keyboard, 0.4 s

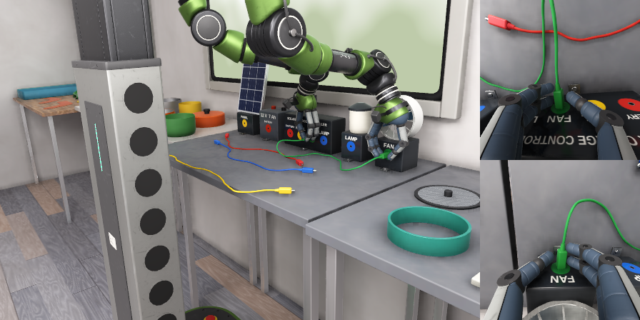R 383 318 1077, -8 100 5, -71 -9 70, 19, tips 0 -18 145, 12 18 146, -12 18 147. L 207 318 1319, 3 100 -8, -41 9 91, 18, tips 0 18 145, 12 -17 146, -12 -17 147. Base. Camera 371, -1 28 96, 100 5 0

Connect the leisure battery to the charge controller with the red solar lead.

R> a33 r30 e9 z12 thumb 0 -4 -1 index 0 5 0 middle 0 5 0 L> a23 r27 w3 q2 z9 thumb 0 2 -1 index 0 -3 0 middle 0 -3 0
